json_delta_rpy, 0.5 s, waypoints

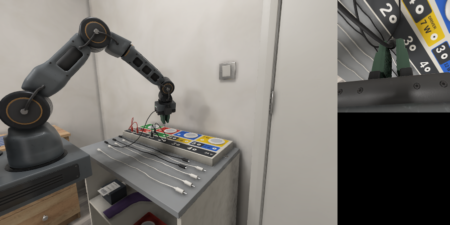R 574 -91 952, 21 27 -94, 89 -44 7, 12. Base. Camera -15 -639 1140, 74 65 -18, 66 -75 -3

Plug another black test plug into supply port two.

{"arm": {"position": {"x": 15.2, "y": 17.8, "z": -65.8}, "rotation": {"roll": 12.7, "pitch": -2.5, "yaw": -3.6}, "grip": 0.00}, "base": {"forward": 0.1, "left": 0.0, "turn_left": 0.0}}
